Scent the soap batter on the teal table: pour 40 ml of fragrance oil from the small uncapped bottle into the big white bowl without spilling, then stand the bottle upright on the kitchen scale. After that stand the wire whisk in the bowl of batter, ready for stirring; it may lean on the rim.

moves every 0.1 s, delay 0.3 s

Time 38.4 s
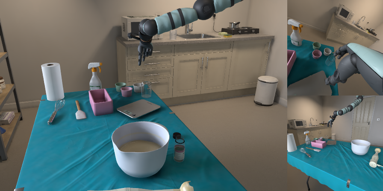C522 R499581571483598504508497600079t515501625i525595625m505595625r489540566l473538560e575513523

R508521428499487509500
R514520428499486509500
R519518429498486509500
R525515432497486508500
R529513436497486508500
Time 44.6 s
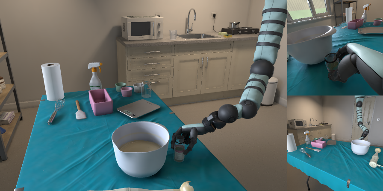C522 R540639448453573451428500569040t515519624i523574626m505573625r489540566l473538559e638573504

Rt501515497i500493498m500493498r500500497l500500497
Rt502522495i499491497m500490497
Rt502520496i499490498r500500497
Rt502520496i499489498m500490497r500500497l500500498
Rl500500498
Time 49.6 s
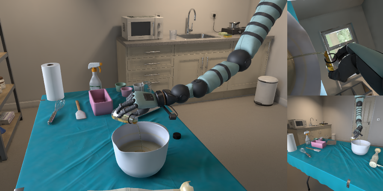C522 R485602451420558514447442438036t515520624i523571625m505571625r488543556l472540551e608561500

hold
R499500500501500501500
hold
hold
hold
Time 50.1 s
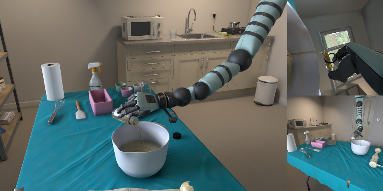C522 R485602450417553517450442436036t515520624i523571625m505571625r488543556l472540551e608560499

hold
hold
hold
hold
hold
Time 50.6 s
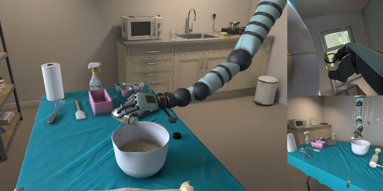C522 R485602450417553517450442435036t515520624i523571625m505571625r488543556l472540551e608560499

hold
hold
hold
R500500500499500499500
R500500501497500497500
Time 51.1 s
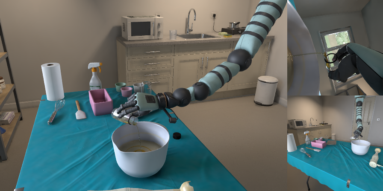C522 R485602450417553517450442435036t515520624i523571625m505571625r488543556l472540551e608560499

R499500502495500494500
R498499502493500491500
R497497501491500488500
R497495501490500486500
R497493502489500486500
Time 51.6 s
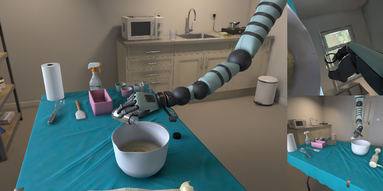C522 R485602451420558515447442438036t515520624i523571625m505571625r488543556l472540551e608561500

R499492502490500488500
R499494502491500489500
R500496500493500491500
R499497500496500494500
R500498500498500497500
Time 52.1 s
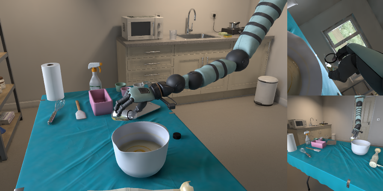C522 R485600451437578501433446449036t515520624i523571625m505571625r488543556l472540551e607561504

hold
hold
hold
R500498505496503499500
R501496512493507499500
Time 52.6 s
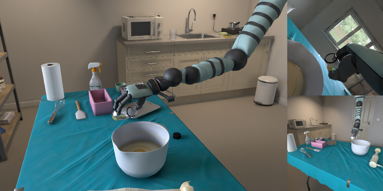C522 R485599451444583496428449452036t515520624i523571625m505571625r488543556l472540551e606561504

R503495522489512498500
R504494528485516497500
R504493536483518496500
R505495541482519496500
R506500548483519496500
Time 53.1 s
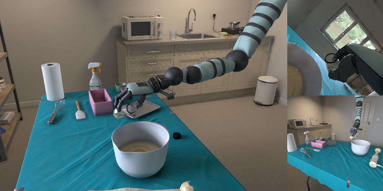C522 R486597458445583492422446470036t515520624i523571625m505571625r488543556l472540551e610564507

R507505554483518496500
R507508558484517496500
R508509559486516497500
R508507559487515497500
R508505560486515497500
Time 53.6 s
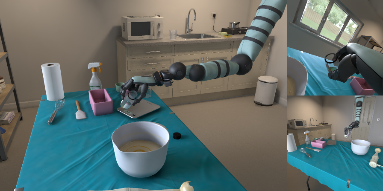C522 R489597483447583483415450517036t515520624i523571625m505571625r488543556l472540551e619570515

R508503561486515497500
R508503560487515497500
R508504560487515497500
R508507559486515497500
R508512558486514497500
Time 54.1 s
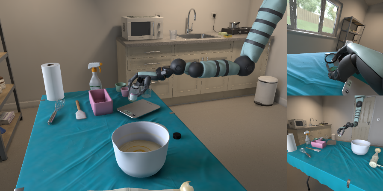C522 R494600516446581476423464553036t515520624i523571625m505571625r488543556l472540551e626574525

R508517557487514497500
R508523554488514497500
R507529550489513497500
R505532541491510497500
R504534531493507498500
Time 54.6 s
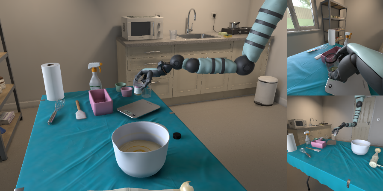C522 R498605545443577471438483576036t515521624i523571625m505571625r488543556l472540551e627574531

R502533519495505499500
R502532510
R501527504499502500500
R500521501500501500500
R500511500
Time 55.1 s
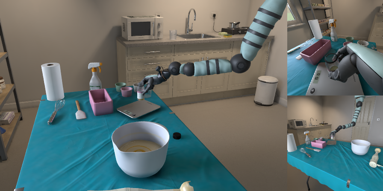C522 R501624565441574468452500588036t515521624i523571625m505571625r488543556l472540551e624573537

R500503500
hold
hold
R500500500
R500502500
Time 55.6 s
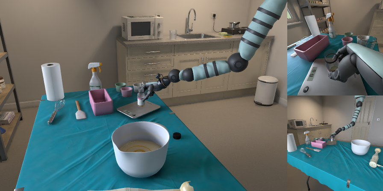C522 R501632566441574469453500588036t515521624i523571625m505571625r488543556l472540551e622572537

R500504500
R500505500499500500500
R500505500
R500503500
hold
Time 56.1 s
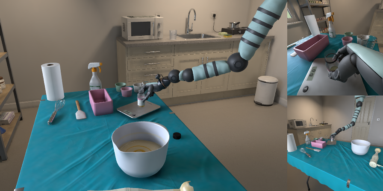C522 R501633566441574469453500588036t515521624i523571625m505571625r488543556l472540551e622572538

hold
Rt501516497i499491498m500492498
Rt500505499i500497499m500497499
Rt500499500i500501500m500501500
hold
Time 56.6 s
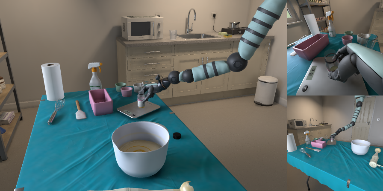C522 R501634566441574468453500588036t515521624i523571625m505571625r488543556l472540551e622572538

Ri500501500m500501500
Rt500499500i500501500m500501500
Rt500497500i500503500m500503500
Rt500493500i501507500m500507500r500499503l500499502
Rt500491500i501510500m500510500r500499505l501498505
